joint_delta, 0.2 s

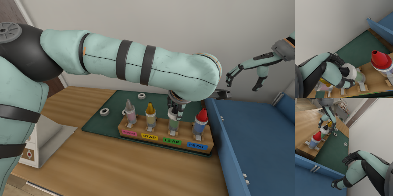R joints 98 59 -42 66 141 -110 1, 623 -210 1072, 0 0 -100, 37 93 0, 58, tips 12 4 104, 17 75 105, 3 75 105. L joints 135 41 -93 104 120 -106 143, 515 10 1013, 0 1 -100, -93 -36 0, 45, tips 14 -10 105, 18 -69 106, 3 -67 106. Torso joints 149. Base. Head 14 21. Camera 221 21 1275, 79 23 -57, 24 -97 -6

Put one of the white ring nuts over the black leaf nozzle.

R513494497514512495517501t500499500i500500500m501501500 L417563590556389572290501t499500500i500499500m500499500 B500500500 E500500
